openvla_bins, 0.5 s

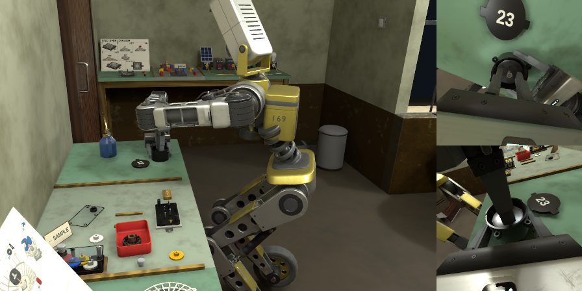R -247 37 1623, 23 64 -73, -97 7 -25, 72. L -244 8 1608, -3 93 35, -47 -33 82, 28. Base. Camera 627, 2 -94 -35

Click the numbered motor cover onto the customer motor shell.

128 128 128 128 128 128 137 129 115 123 128 128 128 65 128 128 128
